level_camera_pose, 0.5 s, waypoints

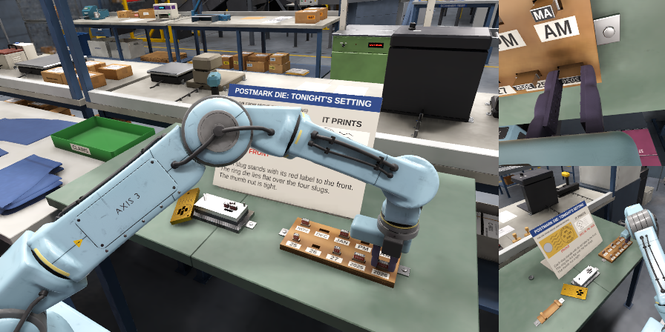R 244 509 463, 0 100 0, 87 0 -49, 20. Base. Camera 542, -3 51 86, 100 6 0
R561627366500600500587500451020 B500500500

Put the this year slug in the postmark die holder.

R561624366500600499587500451010
